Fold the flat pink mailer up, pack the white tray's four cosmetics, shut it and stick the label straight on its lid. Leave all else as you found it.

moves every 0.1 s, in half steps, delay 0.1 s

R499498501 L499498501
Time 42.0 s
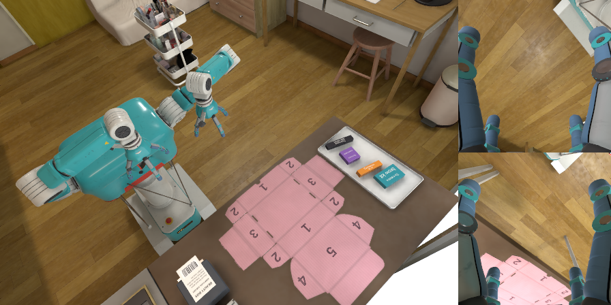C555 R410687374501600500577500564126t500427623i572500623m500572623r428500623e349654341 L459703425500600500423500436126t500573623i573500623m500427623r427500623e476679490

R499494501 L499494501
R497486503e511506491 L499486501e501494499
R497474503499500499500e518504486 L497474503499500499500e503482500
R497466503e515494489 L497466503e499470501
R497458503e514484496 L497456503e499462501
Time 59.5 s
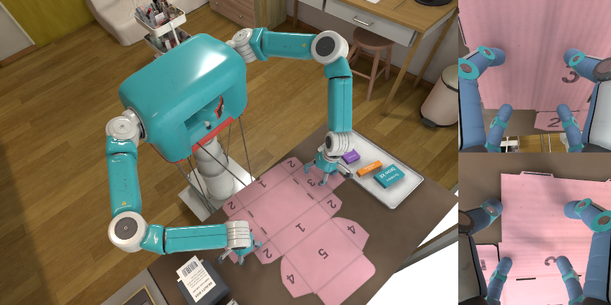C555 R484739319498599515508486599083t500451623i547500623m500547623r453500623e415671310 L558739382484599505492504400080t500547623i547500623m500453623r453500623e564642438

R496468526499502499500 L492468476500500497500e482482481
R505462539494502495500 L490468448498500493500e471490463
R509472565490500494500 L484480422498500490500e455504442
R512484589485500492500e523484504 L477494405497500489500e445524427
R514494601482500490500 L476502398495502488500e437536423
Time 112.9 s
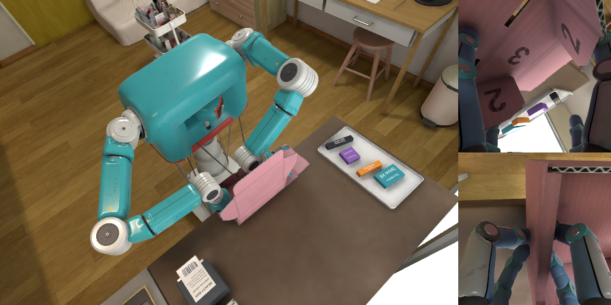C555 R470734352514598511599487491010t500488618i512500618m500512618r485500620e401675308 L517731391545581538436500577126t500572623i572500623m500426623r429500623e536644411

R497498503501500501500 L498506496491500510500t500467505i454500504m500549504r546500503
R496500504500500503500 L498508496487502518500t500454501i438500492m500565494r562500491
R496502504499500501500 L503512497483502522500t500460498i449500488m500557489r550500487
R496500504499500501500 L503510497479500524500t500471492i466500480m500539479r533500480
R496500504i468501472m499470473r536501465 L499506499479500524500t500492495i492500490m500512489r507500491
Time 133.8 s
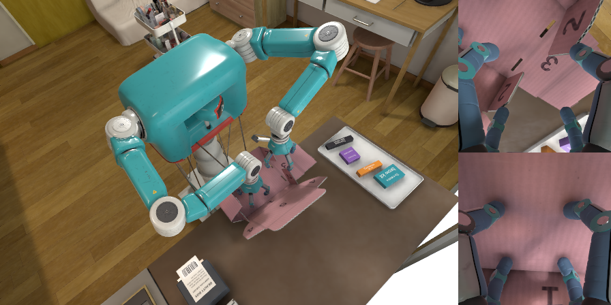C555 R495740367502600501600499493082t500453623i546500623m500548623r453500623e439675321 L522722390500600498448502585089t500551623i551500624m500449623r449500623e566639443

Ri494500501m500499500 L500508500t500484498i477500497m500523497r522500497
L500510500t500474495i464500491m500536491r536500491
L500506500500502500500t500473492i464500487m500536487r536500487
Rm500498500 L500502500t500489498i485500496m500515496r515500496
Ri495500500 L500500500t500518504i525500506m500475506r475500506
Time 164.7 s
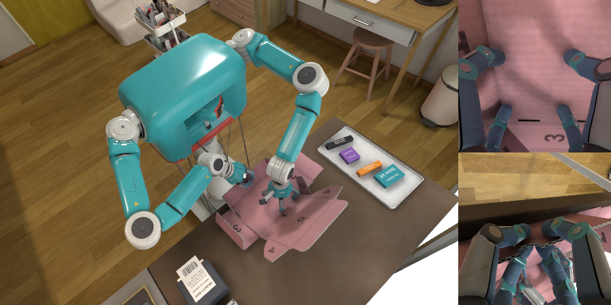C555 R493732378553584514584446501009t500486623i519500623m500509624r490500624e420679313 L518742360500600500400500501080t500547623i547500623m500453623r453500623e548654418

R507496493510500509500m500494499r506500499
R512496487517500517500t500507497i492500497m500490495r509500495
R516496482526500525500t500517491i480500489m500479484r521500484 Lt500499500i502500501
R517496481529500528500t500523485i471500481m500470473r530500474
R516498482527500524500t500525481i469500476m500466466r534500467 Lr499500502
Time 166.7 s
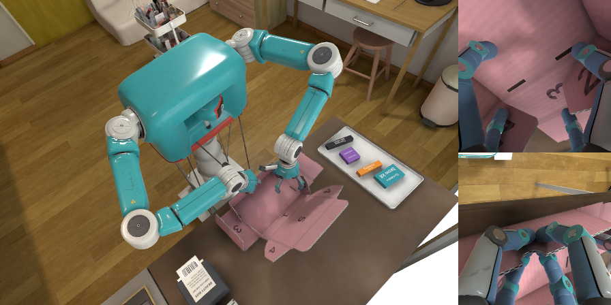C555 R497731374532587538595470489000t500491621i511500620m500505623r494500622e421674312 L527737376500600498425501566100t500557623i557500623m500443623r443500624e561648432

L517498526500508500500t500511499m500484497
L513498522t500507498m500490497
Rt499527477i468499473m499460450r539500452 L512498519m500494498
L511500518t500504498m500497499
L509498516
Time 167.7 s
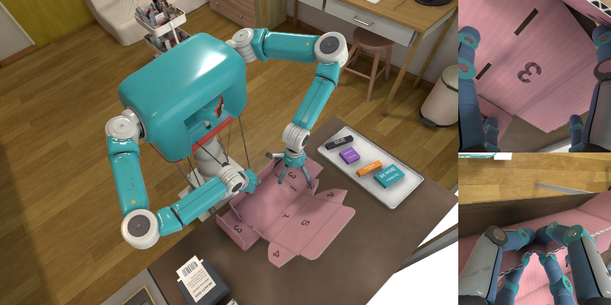C555 R497731374532587538595470489000t500491621i511500620m500505623r494500622e421674312 L534737385499600498431501572126t500575622i573500623m500426623r427500623e567647442

Rt499527478i469498474m499460449 L503498505
Rt499527478i469498474m499460448 L507498498
Rt499527478i469498474m499460448r540499450 L511498491
Rt499527478i469498475m499460448r540499450 L515498486
Rt499527478i469498475m499460448r540499450 L517498483
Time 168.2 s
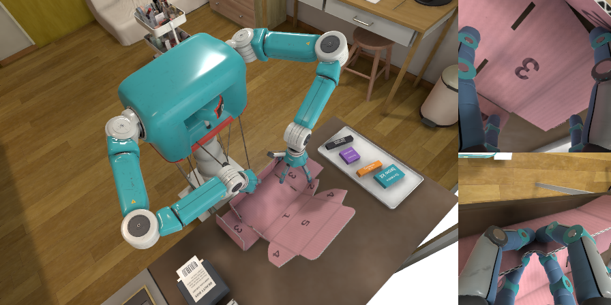C555 R497731374532587538595470489000t500491621i511500620m500505623r494500622e421674312 L535737385499600498431501572126t500573623i573500623m500428623r427500623e567647442

Rt499527479i469498476m499460448r540499450 L516496485
Rt499527479i469498476m499460448 L511492491m500499500
Rt499527478i470498475m499460447r540499449 L505480497e497486500
Rt499527478i470498475m499460447r540499449e506502500 L502464504e500474506
Rt499527479i470498476m499460448r540499449 L502450507503500503500e501470514
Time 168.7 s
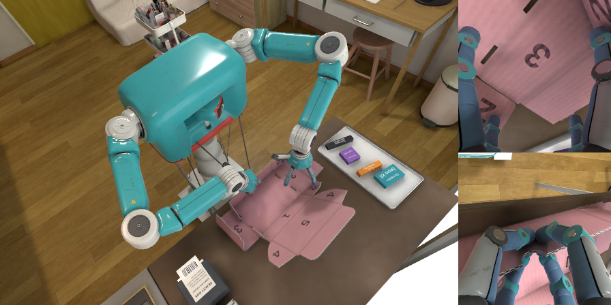C555 R497731374532587538595470490000t500491621i511500620m500505623r494500622e421674312 L538735382499600498431501572126t500573623i573500623m500427623r427500623e567646442

Rt499526479i470498476m499460447r540499449 L510436506509500508500
Rt499526479i470498476m499460447r540499448 L522438506518500516500
Rt499527479i470498477m499460447r540499448 L530446502528500525500
Rt499527479i470498477m499460447r540499448 L530462500531500528500
Rt499526479i470498477m499460447r540499448 L521474497524500524500
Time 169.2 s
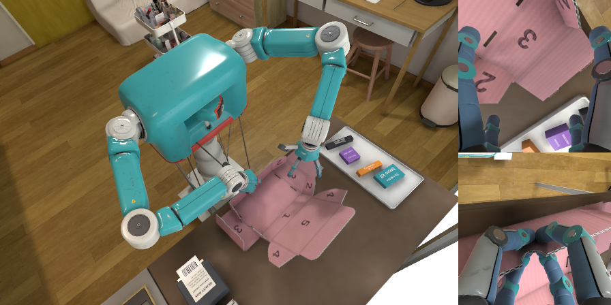C555 R497731374532587538595470490000t500491621i511500620m500505623r494500622e422673312 L543720384488599511432483571126t500573623i573500623m500427623r427500623e568642445

Rt499526479i470498477m499460446 L511486499514500515500
Rt499527478i470498476m500461453r540499446 L504494501507500507500
Rt499527478i470498476r540499446
Rt499527478i470498476
Rt499527478i470498476r540499445
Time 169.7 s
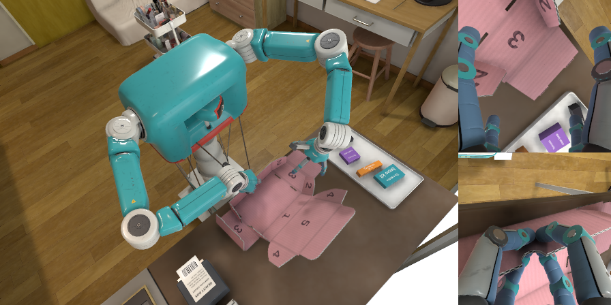C555 R497731374532587538595470490000t500491621i511500620m500505623r494500622e422673312 L545717384475594524435465568126t500573623i573500623m500427623r427500623e567645442

Rt499527479i470498477r540499445
Rt499527479i470498477r540499445
Rt499527479i470498477 L501500499
Rt499527478i471498477r540499444
Rt499527478i471498477r540499444
Rt498527479i471498478r540499444
Rt498526479i471498478r540499444
Rt498526479i471498478 L501498499
Rt498526479i471498478r540499443 L507504493501500501500
Rt498526479i471498478r540499443 L512512487506500505500
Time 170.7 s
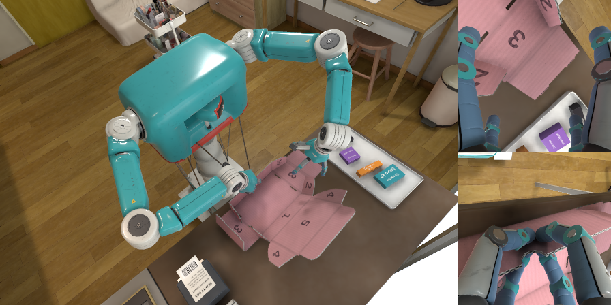C555 R497731374532587538595470490000t500491621i511500620m500505623r494500622e422673312 L546717384475594524435466568126t500573623i573500623m500427623r427500623e567645441

Rt498526479i471498478r540499443 L517524475510500509500
Rt498526479i471498479 L518532465513500509500
Rt498526479i471498478r540499442 L504534466513502506500
Rt498526479i471498479r540499442 L488530471511502502500
Rt498526479i471498479r540499442 L475522477508504497500
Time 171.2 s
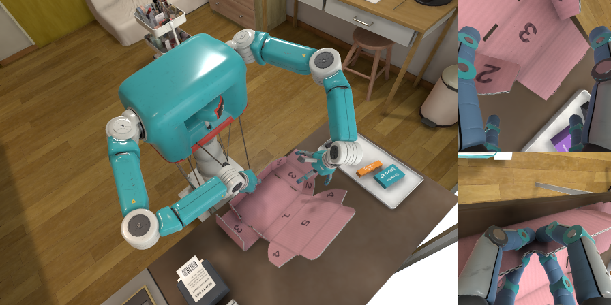C555 R497731374532587538595470490000t500491621i511500620m500505623r494500622e422673312 L548725377469589533438454564126t500573623i573500623m500427623r427500623e558657428

Rt498526479i471498479r540499442 L465514485506506490500
Rt498526479i472498478r540499441 L463502494503506487500e480484480
Rt498526479i472497478r540499441 L463494502502506486500
Rt498526479i472497479r540499441 L467492510499506480500
Rt498526479i472497479r540499441 L468494517497504476500
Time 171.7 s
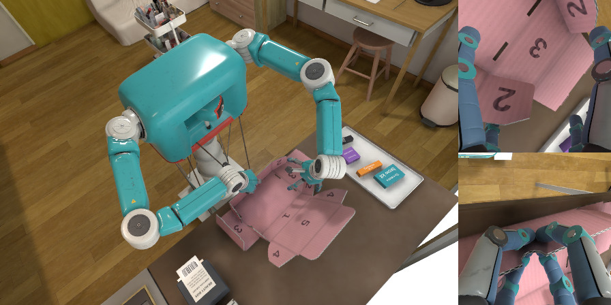C555 R497731374532587538595470490000t500491621i511500620m500505623r494500622e422673312 L540727374478590539438457565126t500573623i573500623m500427623r427500623e554655423

Rt498526479i472497479 L470496522497506473500m500501500
Rt498526479i472497479r540499440 L470500524497506470500
Rt498526479i472497479r540499440 L470504524500506470500
Rt498526480i472497480r540499440 L473506524502506470500
Rt498526480i472497480r540499440 L477506520502506470500m500501500
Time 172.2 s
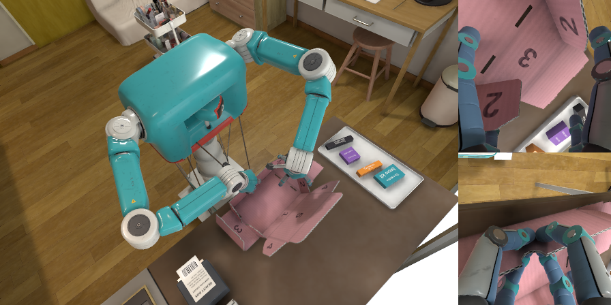C555 R497731374532587538595470490000t500491621i511500620m500505623r494500622e422673312 L532727380504593538432475569126t500573623i573500623m500427623r427500623e552646423

Rt498526480i472497480 L483506517502504470500m500502501
Rt498526480i472497480 L489508512500502473500
Rt498526480i472497480r540499439 L495508506497502476500e472486483
Rt498526480i473497480r540499439 L501508501496502480500
Rt498526480i473497480r540499439 L505504497498500482500m500499500
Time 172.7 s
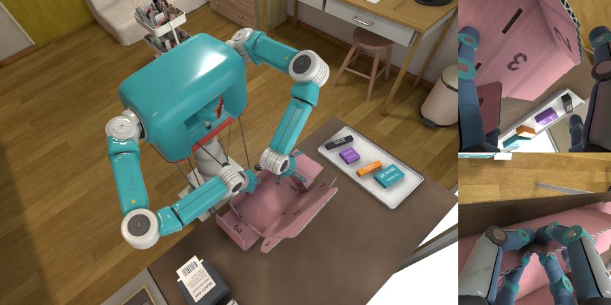C555 R497731374532587538595470490000t500491621i511500620m500505623r494500622e422673312 L529730384530588537431493572126t500573623i573500623m500428623r427500623e545642417

Rt498526479i473497480r540499439 L507502495501500487500m500499500
Rt498526480i473497481r540499439 L507500495502500494500
Rt498526480i473497481r540499439
Rt498526480i473497481r540499439 Lm500501500
Rt498526480i473497481r540499439
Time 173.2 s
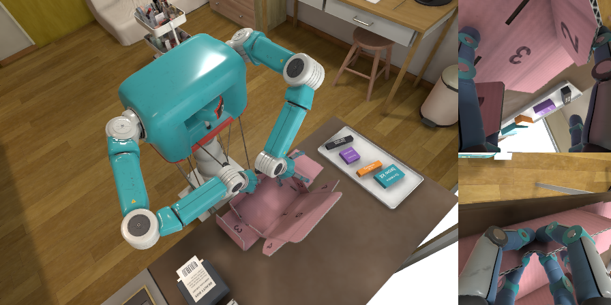C555 R497731374532587538595470490000t500491621i511500620m500505623r494500622e422673312 L530731383538585537430500572126t500573623i573500623m500427623r427500623e541642415

Rt498526480i473497481r540499439
Rt498526480i473497481r540499439 L500498500
Rt498526480i473497481r540499439 L503492503
Rt498526480i473497481r540499439 L507484507
Rt497526480i473497481r540499439 L512472511499502501500
Rt497526480i473497482 L516462515499506504500
Rt497526480i474497482 L519460517494516513500
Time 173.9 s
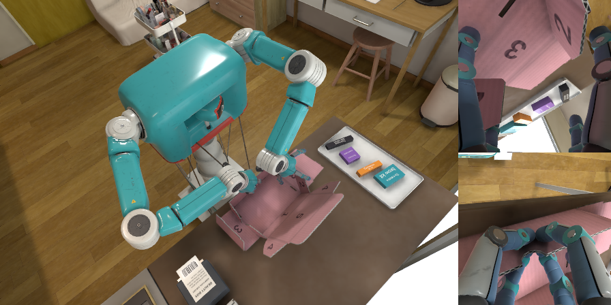C555 R497731374532587538595470490000t500491621i511500620m500505623r494500622e422673312 L532727384538585536431500573126t500573623i573500623m500428623r427500623e544638418

Rt497526480i474497481 L521464519489528525500
Rt497526480i473497481 L521466519484540539500
Rt497526480i474497481m500461454 L521472519480550547500
Rt497526480i474497481 L519478517476556545500e573494608
Rt497526480i474496481 L515486513473558540500
